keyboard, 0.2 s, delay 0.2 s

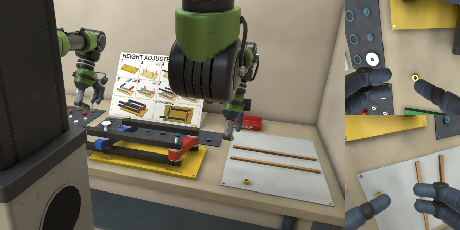R 185 369 761, 13 96 27, 38 -29 88, 28, tips 0 -23 130, 12 22 131, -12 22 131. L -287 369 980, 6 98 20, -40 21 -89, 28, tips 0 23 129, 12 -22 130, -12 -22 131. Base. Camera 496, 1 38 93, 100 -2 0

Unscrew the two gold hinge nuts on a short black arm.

R> a19 f1 w21 k1 e20 j4 L> d25 s7 k2 e20 j2
